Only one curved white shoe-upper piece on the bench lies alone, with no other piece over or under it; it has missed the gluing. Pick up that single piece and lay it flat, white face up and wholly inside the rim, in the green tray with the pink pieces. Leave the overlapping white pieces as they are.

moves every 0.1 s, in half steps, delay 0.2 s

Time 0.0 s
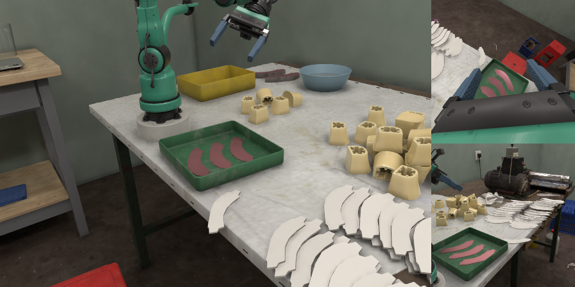C525 R505536436450552431414464536076

hold
R500506494500500498500
R496518483503500497500
R493536461506500493500
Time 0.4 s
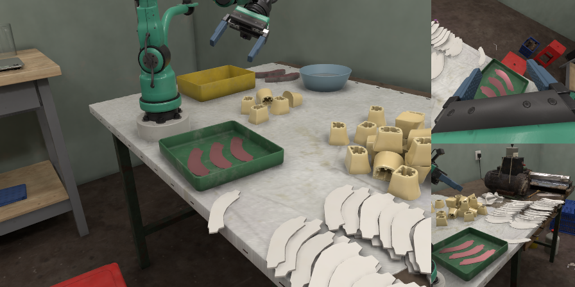C525 R505536435450553431413465536076

R491556440507502487470
R488572425508502484500
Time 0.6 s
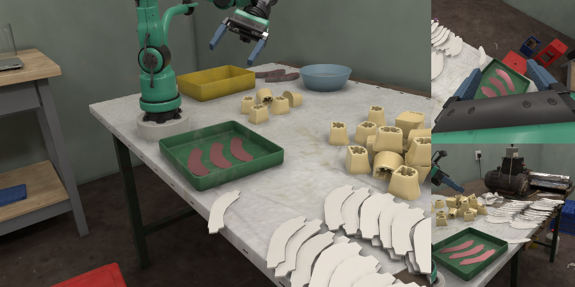C525 R505540431451555432413466535076

R486580418507502481500
R485582414505500479500
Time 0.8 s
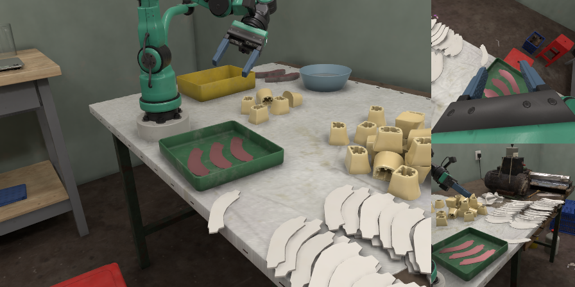C525 R504547424454560434411470535046

R485582414503500478500
R485580412502502478500
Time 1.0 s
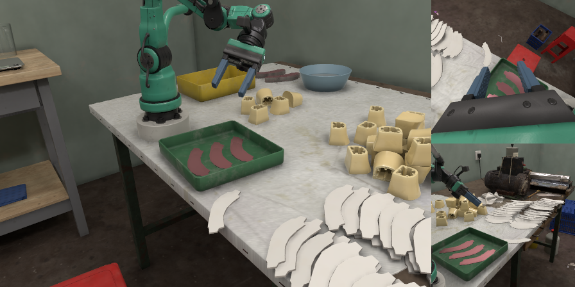C525 R502556415458564436409476535046

R486582410500504477500
R487580412497504479500
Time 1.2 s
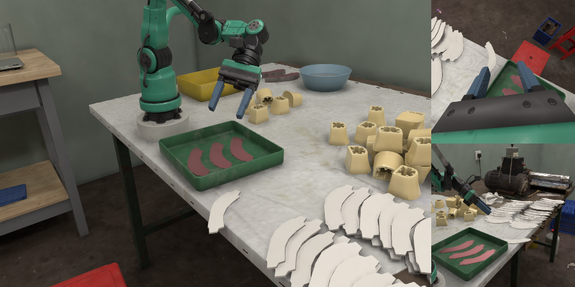C525 R500564406463568437408482535046

R488576418495502480500
R490560434494502482500
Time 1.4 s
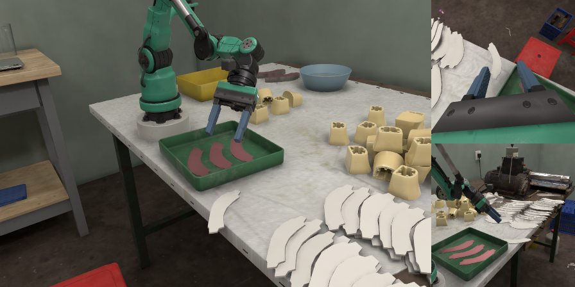C525 R499573396467570437408490537046

R493540455495502488500
R496522476498502493500
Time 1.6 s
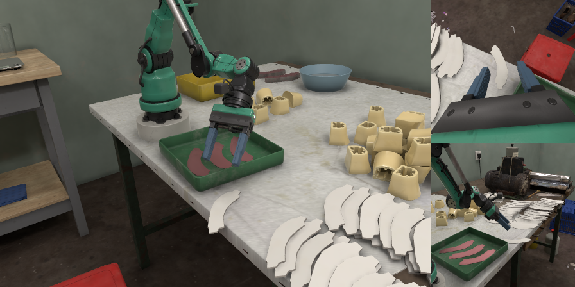C525 R497580389471571435407497538046

hold
R500502498
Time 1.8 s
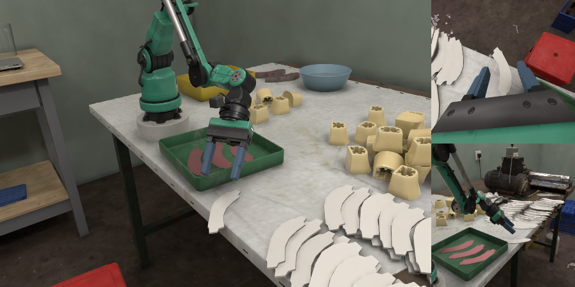C525 R497582386473571435408500539046

hold
hold
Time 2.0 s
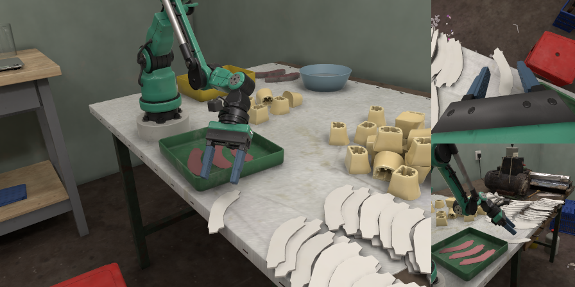C525 R497582386473571435408500539046

R497514495
R493536486
R492550482
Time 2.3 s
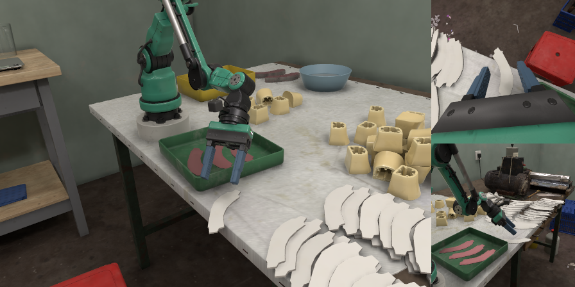C525 R497583385473571435408500539046

R495552486
R496540493
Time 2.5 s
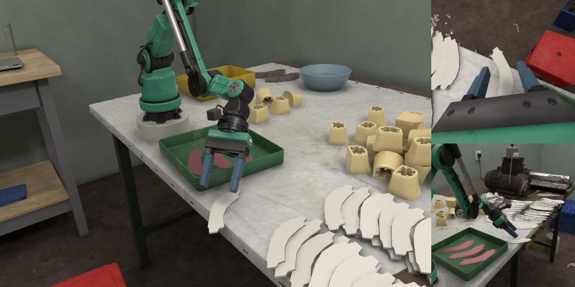C525 R496589383473571435408500539046

R497526497
R500514500
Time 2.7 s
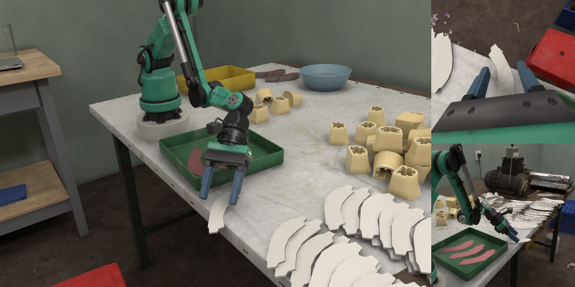C525 R495593382473571435408500539046

hold
hold
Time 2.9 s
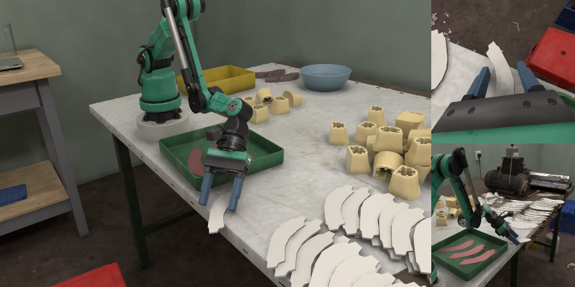C525 R495595382473571435408500539046

R502502500500500500496
hold
hold
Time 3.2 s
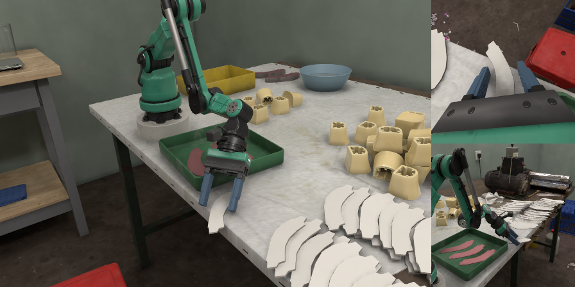C525 R495595382472570435408500539046

R500502500502498500496
R500502500500498498496
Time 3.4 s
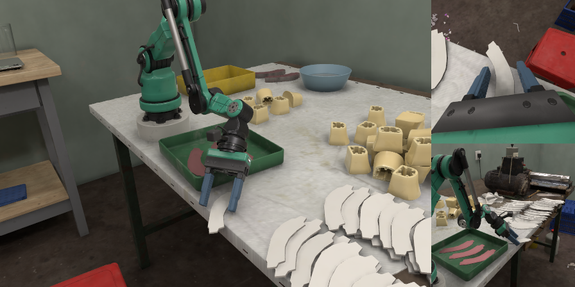C525 R495595382472570434408500539043

R500502500500500498500
R500502500500502500496
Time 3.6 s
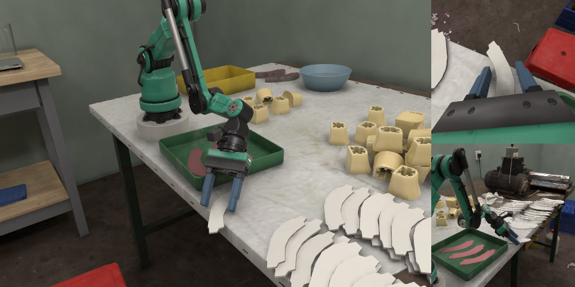C525 R495595382473570434407500538039

hold
R502502499500500500496
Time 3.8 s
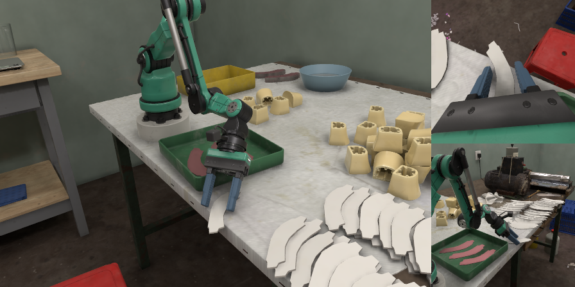C525 R495595382473570434408500538035

hold
R500502500502500499496
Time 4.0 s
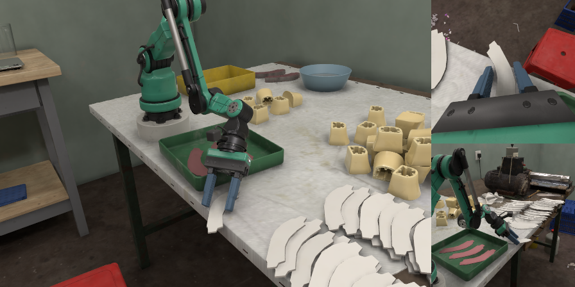C525 R495595382472570434408500539032

hold
R500502500500500500496
